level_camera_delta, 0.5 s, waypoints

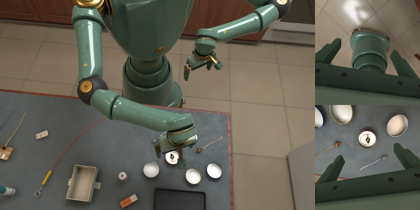R 66 780 228, 0 100 -1, -95 0 -31, 110. L 185 831 596, 1 100 1, -88 1 -47, 110. Camera 1683, 1 89 46, 100 -1 0

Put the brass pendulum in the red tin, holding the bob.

R500498500500500500499 L500500500
